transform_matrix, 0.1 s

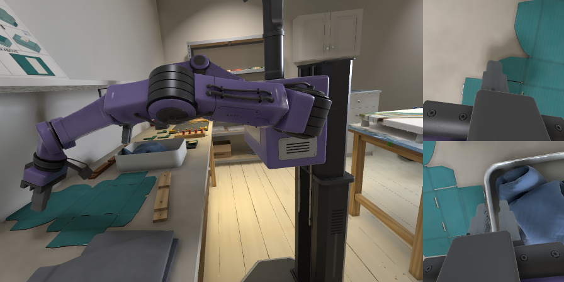R 657 -261 149, 31 -2 -95, -4 -100 1, 19. L 753 186 95, 48 -3 -88, -6 -100 0, 0. Base. Camera 294 727 363, -3 -97 -25, -99 5 -9
right matrix: 0.949 -0.043 0.312 0.657 -0.039 -0.999 -0.019 -0.261 0.313 0.005 -0.950 0.149; gripper: 0.019
left matrix: 0.877 -0.061 0.476 0.753 -0.053 -0.998 -0.028 0.186 0.477 0.000 -0.879 0.095; gripper: 0.000
base: 0.000 0.000 0.000

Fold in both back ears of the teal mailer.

right matrix: 0.905 -0.052 0.422 0.701 -0.046 -0.999 -0.025 -0.218 0.423 0.003 -0.906 0.126; gripper: 0.008
left matrix: 0.875 -0.061 0.480 0.755 -0.053 -0.998 -0.029 0.186 0.481 0.000 -0.877 0.080
